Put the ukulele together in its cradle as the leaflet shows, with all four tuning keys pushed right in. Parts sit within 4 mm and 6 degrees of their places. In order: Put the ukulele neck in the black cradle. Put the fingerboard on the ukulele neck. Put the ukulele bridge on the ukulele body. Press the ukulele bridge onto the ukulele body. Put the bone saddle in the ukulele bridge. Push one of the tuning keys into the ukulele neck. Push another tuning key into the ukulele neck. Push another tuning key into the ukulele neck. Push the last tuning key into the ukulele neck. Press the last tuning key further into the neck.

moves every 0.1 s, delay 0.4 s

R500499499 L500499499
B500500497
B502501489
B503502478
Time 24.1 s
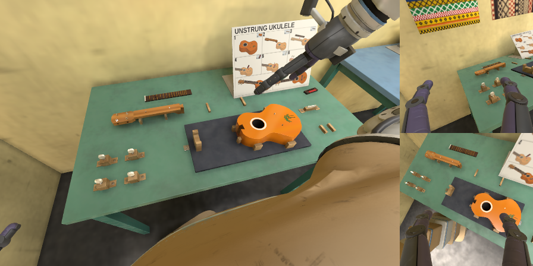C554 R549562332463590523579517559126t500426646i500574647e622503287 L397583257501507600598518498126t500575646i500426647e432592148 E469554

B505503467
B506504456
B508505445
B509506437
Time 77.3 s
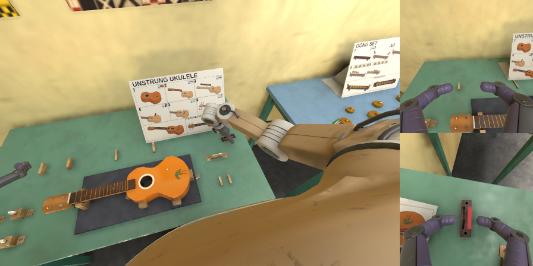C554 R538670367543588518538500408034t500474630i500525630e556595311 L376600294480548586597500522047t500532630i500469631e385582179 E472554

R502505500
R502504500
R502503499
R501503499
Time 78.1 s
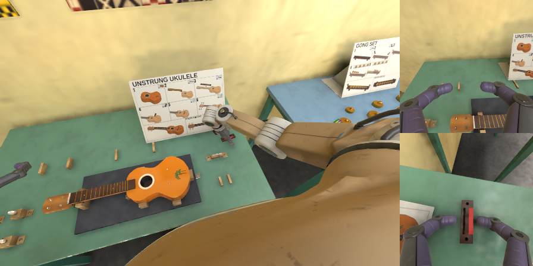C554 R539674368543588518538500408034t500474630i500525630e554593312 L376600294480548586597500522047t500532630i500469631e385582179 E472554

hold
hold
hold
Ri500500501
Rt500502500i500498501
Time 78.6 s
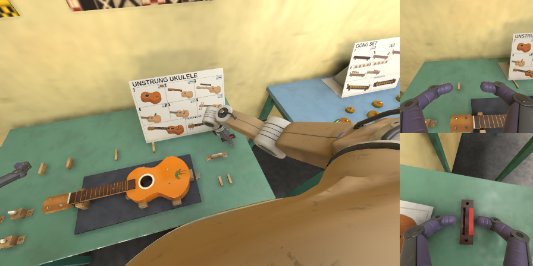C554 R539675368543588518538500408034t500475630i500525630e554593312 L376600294480548586597500522047t500532630i500469631e385582179 E472554

Rt500505500i500495500
hold
Ri500495500
Rt500502500i500495500
Rt500502500
Rt500502500i500495500
Rt500503500i500495500
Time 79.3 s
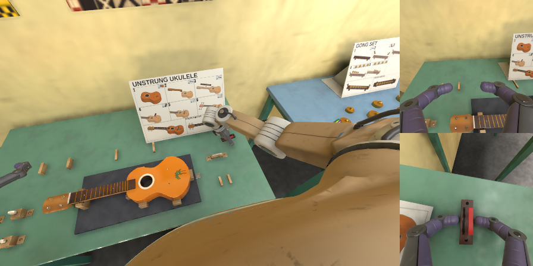C554 R539675368543588518538500408025t500479630i500521630e554593312 L376600294480548586597500522047t500532630i500469631e385582179 E472554

Rt500499500i500499500
Rt500501499i500497498
Rt500504497i500494496
Rt500505497i500492496
R501498499t500504499i500495498
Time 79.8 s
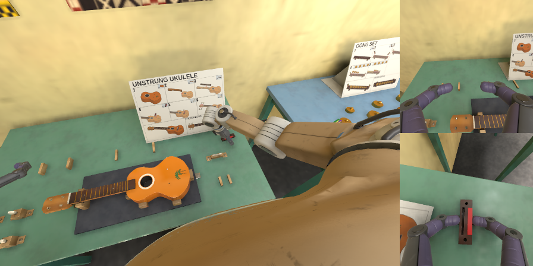C554 R539675368543588518538501408019t500481630i500516631e554593312 L376600294480548586597500522047t500532630i500469631e385582179 E472554

R501493499t500502500i500497500
R501486499
R501476499i500497499
R502467499t500503499i500496498
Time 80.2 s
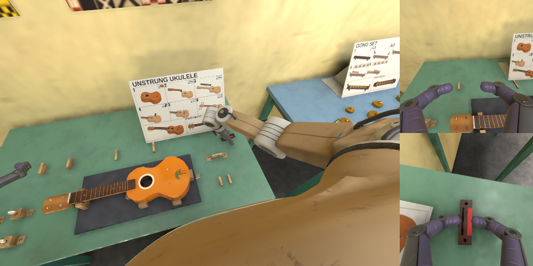C554 R539675368543588518538500408017t500481629i500515629e554593312 L376600294480548586597500522047t500532630i500469631e385582179 E472554

R502459499t500504498i500495497
R502455499i500494497
R501455500t500505498i500493497
R501457499i500492497
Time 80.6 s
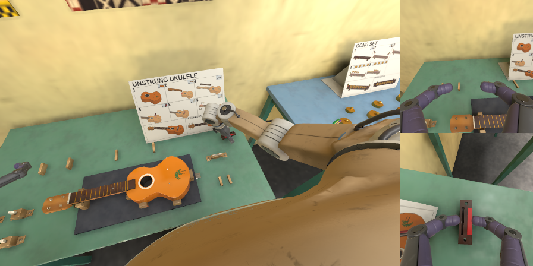C554 R538668368543588519538501408018t500481630i500516630e556594311 L376600294480548586597500522047t500532630i500469631e385582179 E472554

R501464499t500505497i500492496
R501474499
R501484499t500506497i500491496
Rt500505498i500493497
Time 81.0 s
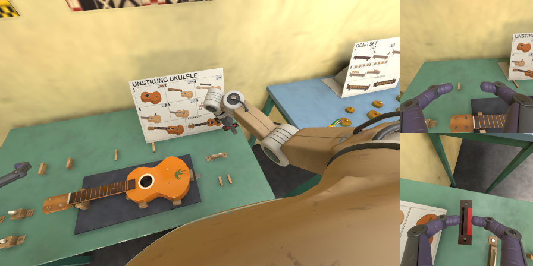C554 R539650368543588519538501408017t500482630i500516630e559597308 L376600294480548586597500522047t500532630i500469631e384582179 E472554

Rt500503499i500496498
Ri500496499
hold
Rt500503499 B498500504
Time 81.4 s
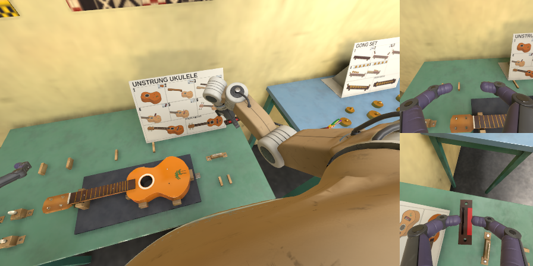C554 R539641368543588519538501408017t500482629i500515630e557597307 L376600294480548586597500522047t500532630i500469631e385582179 E472554

Ri500495498 B492499512
B484497524
B477496536
R503498497 B471495546
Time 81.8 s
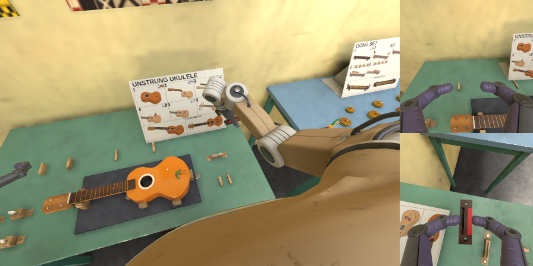C554 R539641367543588518538500408018t500482630i500516631e556597307 L376600294480548586597500522047t500532630i500469631e384582179 E472554

B465493556
B459491565
B455491571
B451490576
